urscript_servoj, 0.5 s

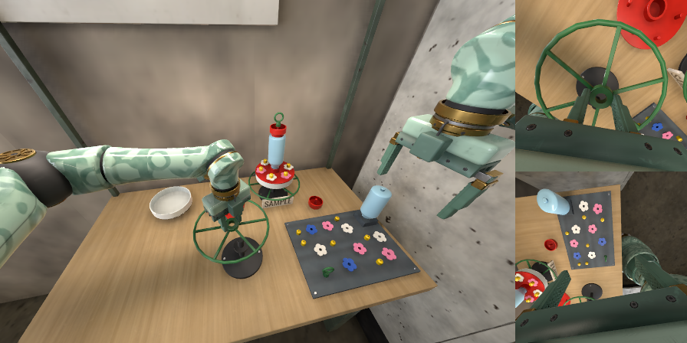R joints 124 63 -91 117 -117 131 -100, 398 -292 318, 1 -1 -100, -95 -32 0, 110. L joints 97 25 -96 102 -123 102 -93, 455 74 129, 0 0 -100, 66 -75 0, 37. Torso joints 321. Base. Head 0 38. Camera 159 0 542, 79 0 -61, 0 -100 0
servoj([2.1639, 1.0949, -1.5948, 2.0352, -2.0506, 2.2936, -1.7486]) # right
rq_move(0) # right
servoj([1.6962, 0.4385, -1.6686, 1.7850, -2.1498, 1.7723, -1.6163]) # left
rq_move(168) # left
set_torso([0.321])
set_base([0.000, 0.000, 0.0000])
set_head([-0.0002, 0.6612])

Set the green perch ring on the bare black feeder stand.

servoj([1.6737, 0.3993, -1.6695, 1.8375, -2.1767, 1.7696, -1.5208]) # left
rq_move(255) # left
set_base([0.000, 0.000, -0.0002])
set_head([-0.0027, 0.6610])
